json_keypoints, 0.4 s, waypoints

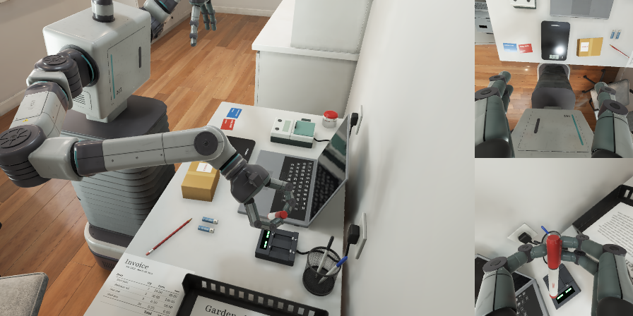R 773 -464 995, 80 -22 -56, -47 -81 -35, 13, tips 0 -16 128, 12 14 129, -12 13 130. L 414 12 1215, 0 0 -100, 0 -100 0, 126, tips 0 75 145, 12 -74 147, -12 -74 147. Camera 796 -931 1545, -21 74 -64, 96 27 0
{"right": {"points": [677.6, -437.4, 1062.5, 780.8, -450.9, 1000.7, 765.3, -477.3, 989.2], "thumb": [0.0, -15.9, 127.9], "index": [11.5, 14.5, 129.0], "middle": [-11.5, 13.3, 129.8]}, "left": {"points": [414.6, 11.6, 1335.5, 414.4, -61.3, 1215.3, 414.5, 84.8, 1215.6], "thumb": [0.0, 75.1, 145.4], "index": [11.5, -74.0, 146.6], "middle": [-11.5, -74.0, 146.6]}}

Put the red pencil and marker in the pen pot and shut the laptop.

{"right": {"points": [701.6, -451.4, 1057.2, 817.5, -451.4, 1024.7, 814.6, -470.8, 1020.6], "thumb": [0.0, -11.0, 125.6], "index": [11.5, 10.1, 127.3], "middle": [-11.5, 7.7, 127.3]}, "left": {"points": [414.7, 11.6, 1335.5, 414.5, -61.2, 1215.4, 414.6, 84.9, 1215.6]}}
